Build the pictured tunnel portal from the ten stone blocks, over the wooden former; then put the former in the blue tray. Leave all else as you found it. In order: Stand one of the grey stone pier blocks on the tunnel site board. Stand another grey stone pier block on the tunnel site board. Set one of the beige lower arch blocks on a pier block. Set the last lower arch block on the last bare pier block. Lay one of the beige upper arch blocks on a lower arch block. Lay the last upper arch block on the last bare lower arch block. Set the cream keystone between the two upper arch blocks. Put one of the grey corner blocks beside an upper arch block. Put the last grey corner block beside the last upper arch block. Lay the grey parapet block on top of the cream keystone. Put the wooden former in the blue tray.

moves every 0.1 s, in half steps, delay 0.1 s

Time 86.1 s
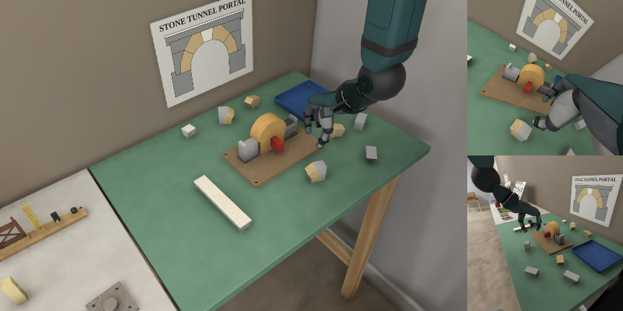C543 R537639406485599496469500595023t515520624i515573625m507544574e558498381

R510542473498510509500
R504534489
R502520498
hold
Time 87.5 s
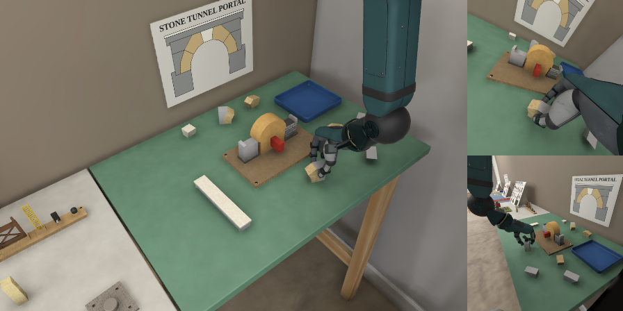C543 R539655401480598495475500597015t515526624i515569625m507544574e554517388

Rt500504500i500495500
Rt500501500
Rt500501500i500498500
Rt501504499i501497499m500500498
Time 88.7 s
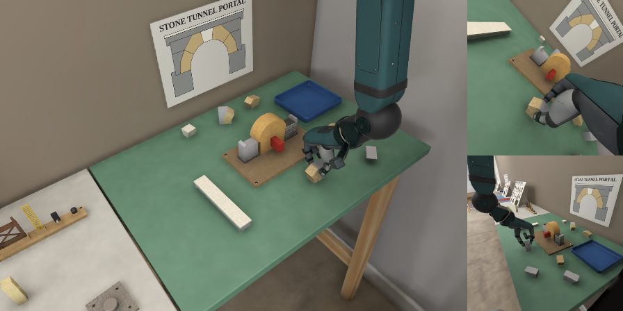C543 R539655401507600506437500578010t516529624i515564626m507544569e551515386

R499504496506486492500
R500508498
R500510500
hold
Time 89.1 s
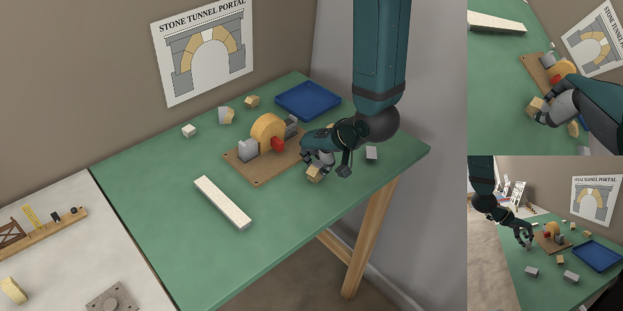C543 R539656401512598513427500569010t515529624i515564626m507544569e550516385

R500492500
R498470500
R494446512
R490428527500504500500
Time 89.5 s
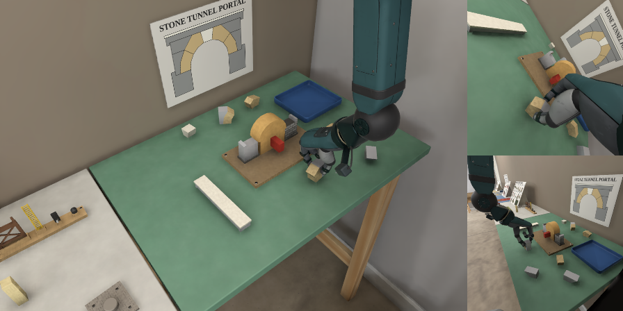C543 R538654401513598513428500569010t515529624i515564626m507544569e550513385

R481424553498506500500
R472428578498508500500
R466436596498508500500
R464446602500508500500
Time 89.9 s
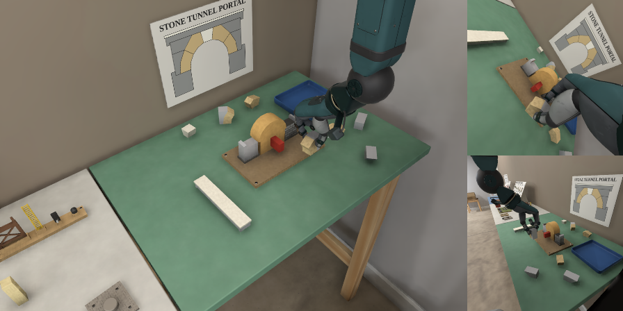C543 R535639411512599512430500571010t515529624i515564626m507544569e555499380

R466462602500506500500
R468478593500506502500
R475502571
R484520547
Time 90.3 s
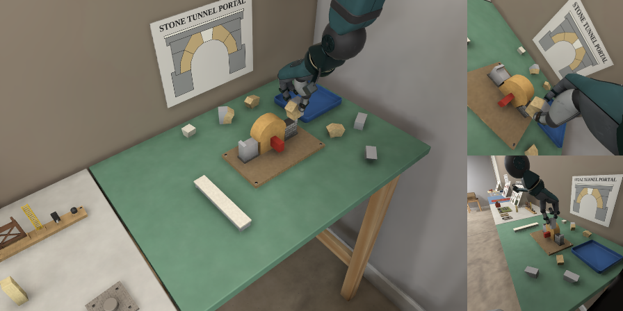C543 R527631432512599510433501575010t515529624i515564626m507544569e559496380

R493530524
R498528509500500500500
R500518502
hold
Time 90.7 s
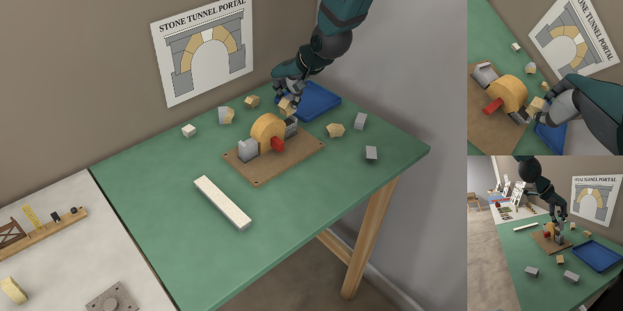C543 R525636438512599510434501575010t515529624i515564626m507544569e557502383

hold
hold
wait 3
R500502498501504504500
R497506497499506506500
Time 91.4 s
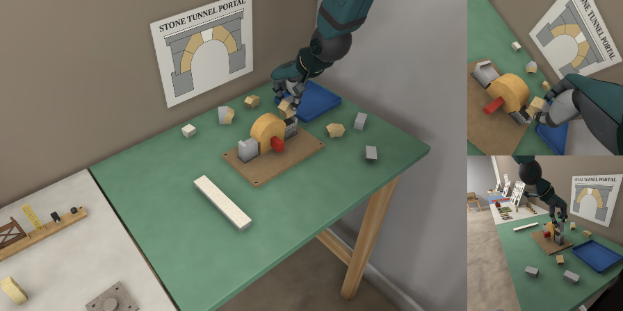C543 R525637438512599510434501575010t515529624i515564626m507544569e557503384

R497510495499506504500
R497510497498504502500
R500510498
R500508500
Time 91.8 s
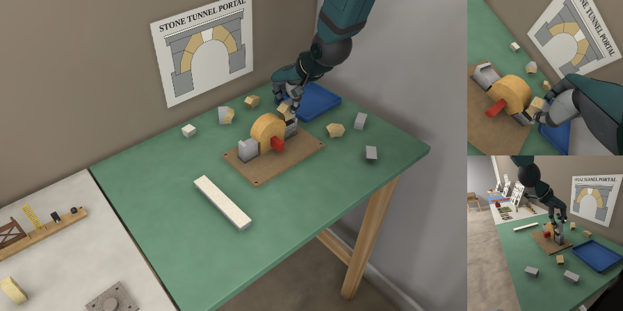C543 R524638438510599509437499578010t515529624i515564626m507544569e557504384

R500508500
R500510500
R500510500
R500510500
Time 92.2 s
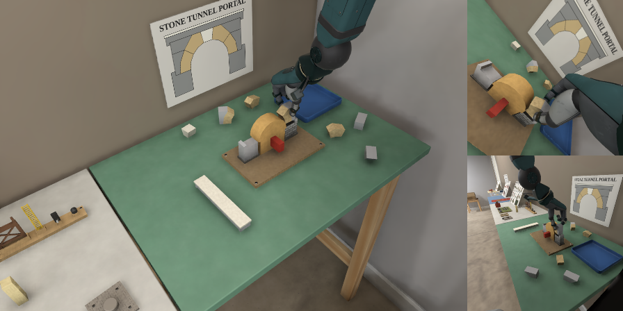C543 R524640438509599509437499578010t515529624i515564626m507544569e556506385

R500510500
R500508500
R500504500
R500502500
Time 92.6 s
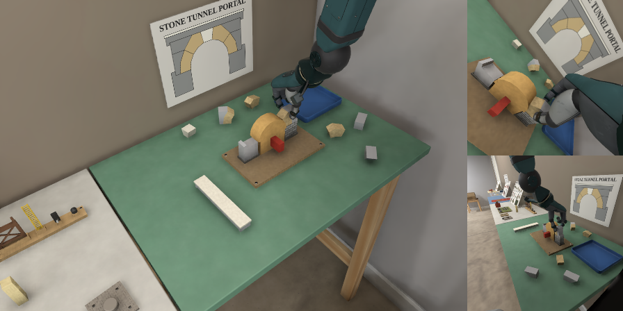C543 R524642438509599509437499578010t515529624i515564626m507544569e556508385

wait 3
Rt501502499i500498499
Rt500499500i500499500
Rt500498500i500502500
Rt500496500i500504500
Rt500492500i500509500m500500501
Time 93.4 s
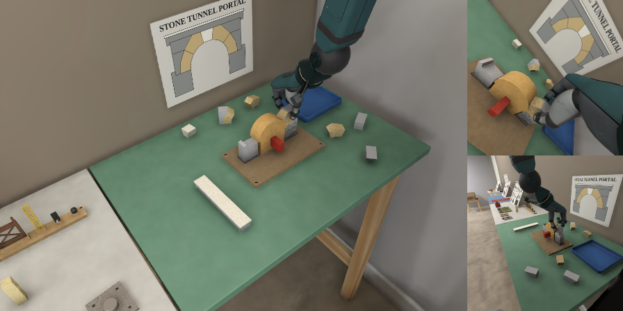C543 R524643438509599509437499578012t515528624i515566626m507544569e556508386

Rt500494500i500507500m500500502
Ri500504500
Rm499500504
hold
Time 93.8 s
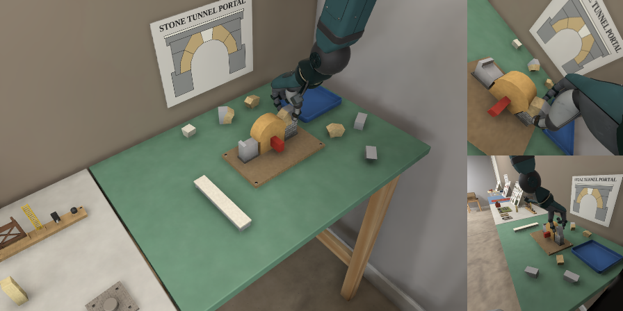C543 R524643438509599509437499578022t515521624i515573626m507544571e556508386

hold
Ri500499500
Rm500500501
hold
R500494500
R500480500
R494466501500502502500t500499500i500501500
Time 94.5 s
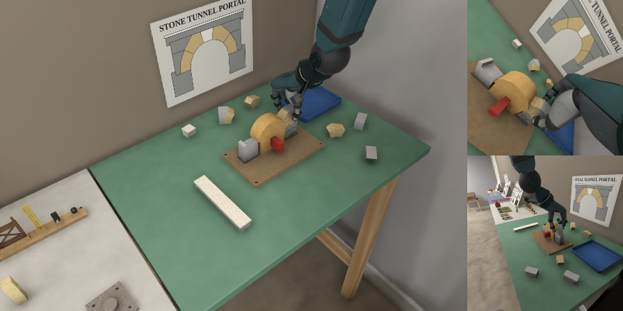C543 R524642438509599509437499578022t515521624i516572626m506543574e556508385

R487454507499504504500
R469458517496512511500
R447474530492520520500
R426498543489532531500
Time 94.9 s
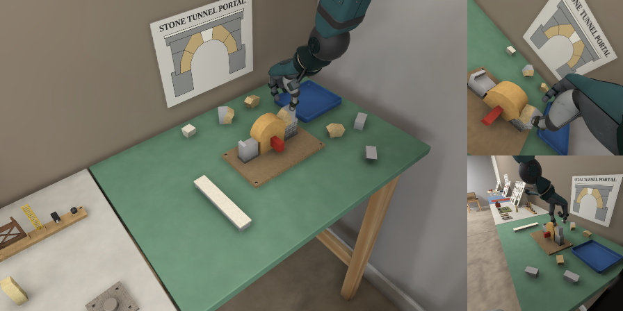C543 R521634439506600508440497580023t515520624i516573626m506543574e557502383

R411520551485544542500
R406534554482550547500
R404542556480552550500
R411542551483544545500
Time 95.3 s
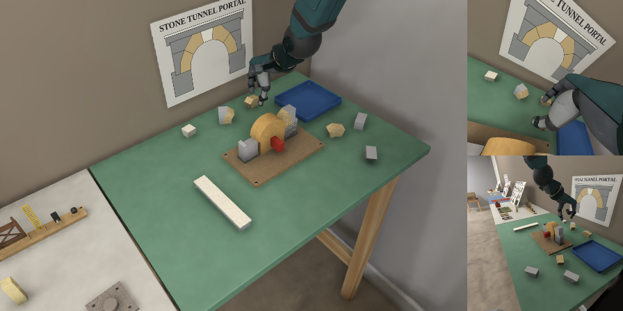C543 R503637449480598499468494594023t515520624i516573626m506543574e551512385

R423540542488532536500
R445534529493520522500
R469528517
R489520507501502504500
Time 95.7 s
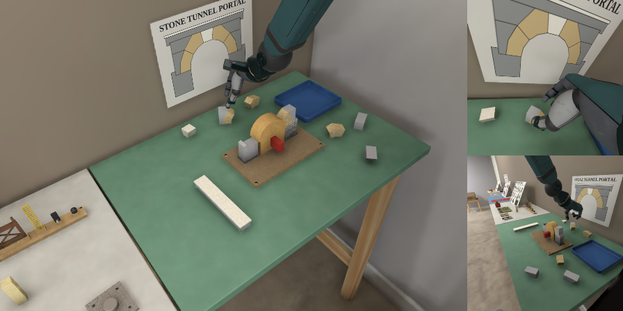C543 R486645458456590497492500600023t515520624i516573626m506543574e546530387

hold
hold
hold
R500500502
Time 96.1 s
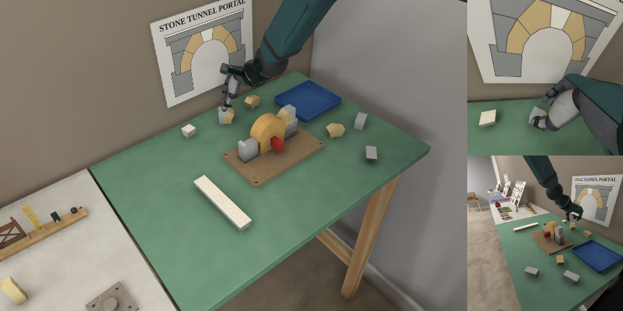C543 R484647459454589497493499600023t515520624i516573626m506543574e545533387

hold
R500500500
R500508500
R500526500
R500538500498500500500t500505500i499494500
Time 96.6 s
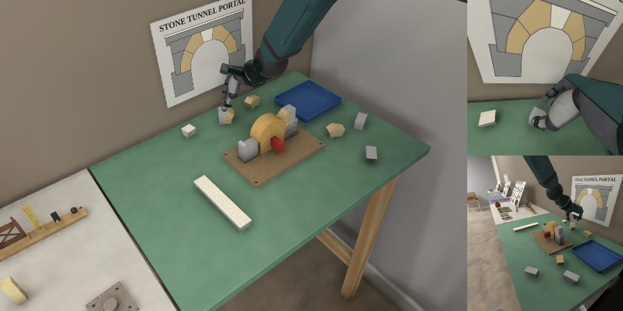C543 R484648459454589497493499600023t515520624i516573626m506543574e545534387

R500540500
R500528500t500505500i500494500
R500512500t500504500i500493500
Rt500504500i500493500
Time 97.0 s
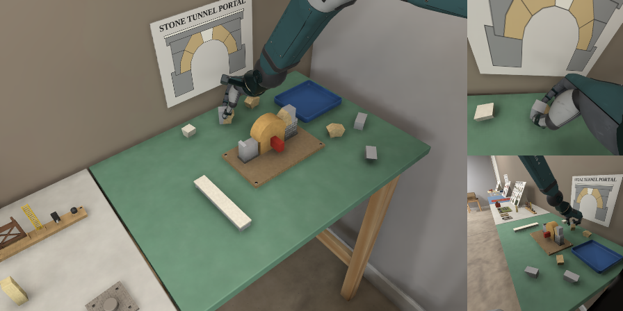C543 R484655459454589497493500600016t515525624i515568626m506543574e545541387

R500500502500500500500t500504500i500493500
Rt500504500i500497499
Rt500503499i501494498
Rt500504499i501494498m500500497
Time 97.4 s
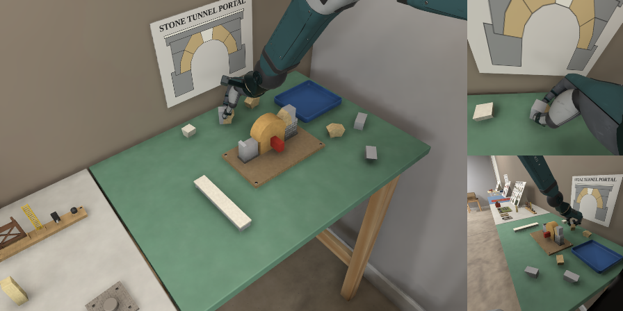C543 R484655459454589497493500600011t515527625i515563626m506543574e545541387

hold
Rm500500497
R500500498501496496500t500504499m500500497
R498500498502488489500
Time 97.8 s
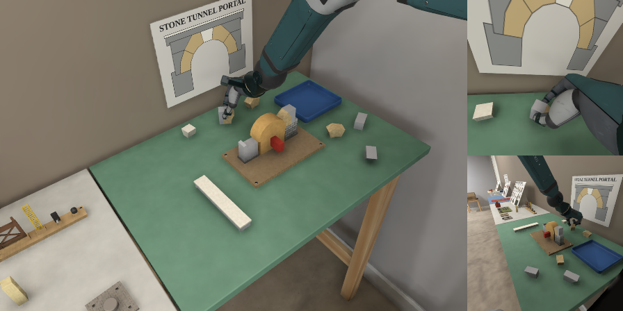C543 R484655459454589497493500600011t515527625i515562626m506544572e545541387

R496498499503478479500
R494498501506468470500
R494498499509460465500
R492498500511454465500
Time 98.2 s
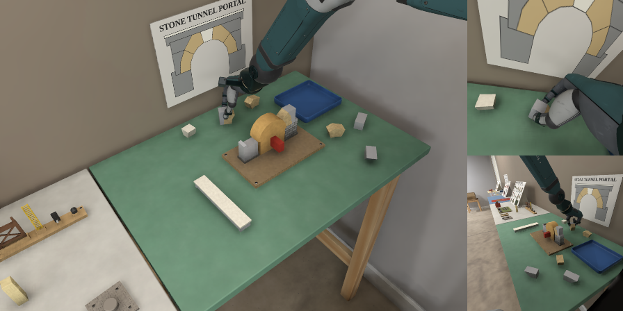C543 R484655459468595494479500598011t515527624i515562626m506544569e544541387

R493498497513454466500
R493500497514458472500
R495500497512470481500
R498500498508482488500
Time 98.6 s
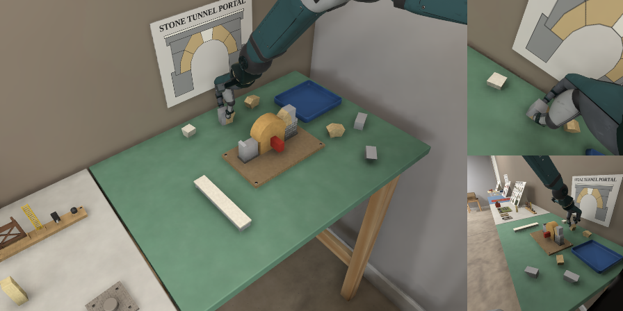C543 R484655459493600496449500586011t515527624i515562626m506544569e543543386

R500502500503490495500
R500506500
R500510500500500500500
hold
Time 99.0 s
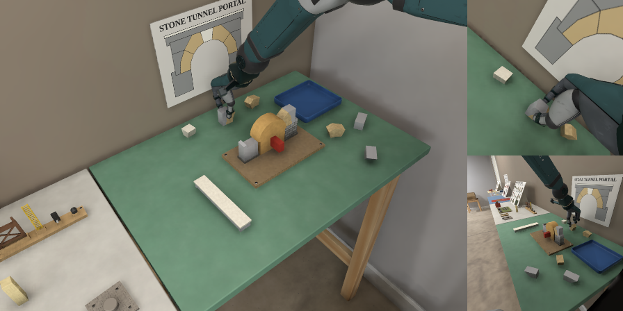C543 R483656459499600500441500581011t515527624i515562625m506544569e543544386

R500492500
R502470498
R505444487
R513426468500498500500
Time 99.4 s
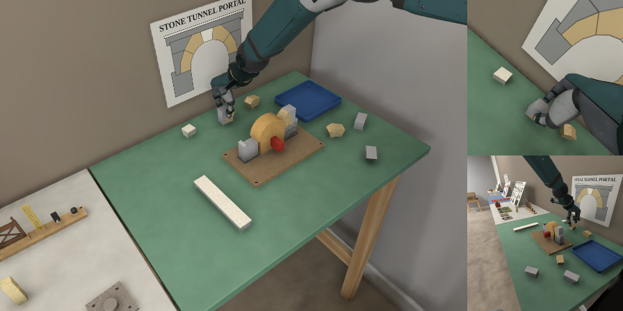C543 R483654459499600500441500581011t515527624i515562625m506544569e543541386

R524422441
R533426417500496498500
R537436401500494498500
R541448392500492498500
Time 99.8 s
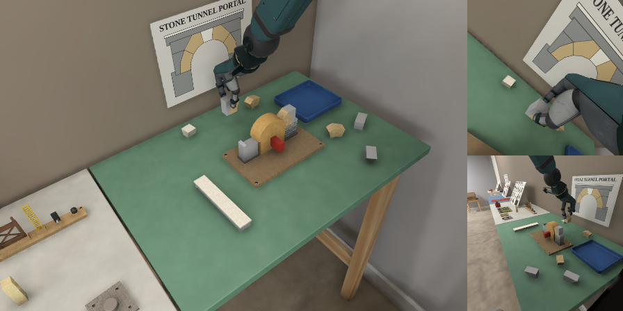C543 R488639448499600500440499580011t515527624i515562625m506544569e544519382

R542464394500492498500
R537480401498494498500
R528502422498496498500
R519522447498496498500
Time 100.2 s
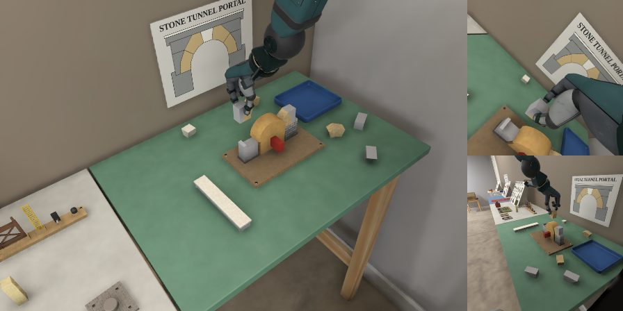C543 R497630426499600501436499577011t515527624i515562625m506544569e546501374

R510532471
R503530487
R499518496t501505499i500497499m500500499
hold
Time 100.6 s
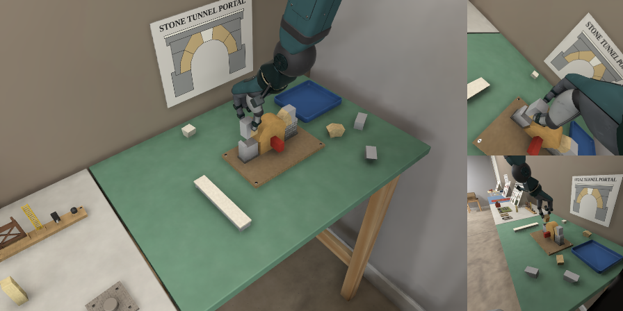C543 R500636419500600500434500575011t515527624i515562625m506544569e544502374

hold
hold
hold
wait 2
R503502503500502502500
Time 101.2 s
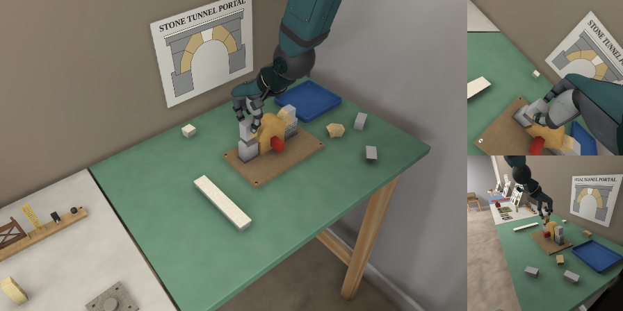C543 R499637419500600500434500575011t515527624i515562625m506544569e544503374

R506506507501506504500
R506508507501506504500
R505508503501504504500
R502510502
